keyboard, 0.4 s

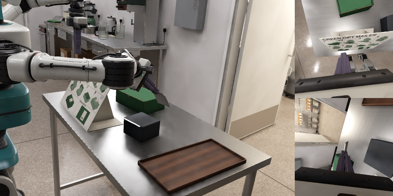R 61 388 1165, 52 64 56, -43 77 -47, 0. L -323 270 1339, 0 100 0, 60 0 -80, 0. Base. Camera 573, 2 34 94, 100 -7 0

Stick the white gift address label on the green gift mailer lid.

R> x1 B 108 3 2.9
